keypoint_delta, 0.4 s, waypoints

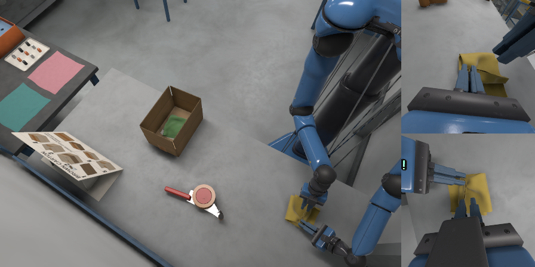R 406 1158 186, -8 93 -37, -90 9 43, 13. L 393 1200 116, -60 52 61, 67 -9 74, 8. Base. Camera 1239, -4 90 43, 100 5 0

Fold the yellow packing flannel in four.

R430510496555494511565506505 L500499501496501497502500504 B500500500
